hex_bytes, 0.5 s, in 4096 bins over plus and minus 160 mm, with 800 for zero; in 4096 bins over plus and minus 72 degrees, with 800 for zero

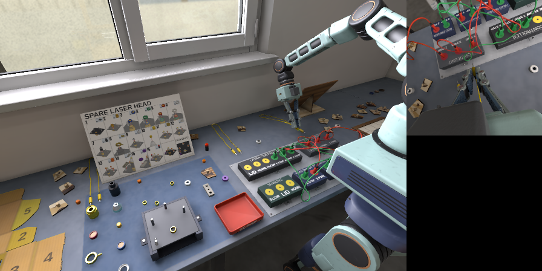R 419 514 817, 19 82 -54, -95 1 -31, 9. Base. Camera 587, -2 57 82, 100 4 0

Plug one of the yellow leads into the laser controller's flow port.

D8A91B4B082D848B4CFFF800800800
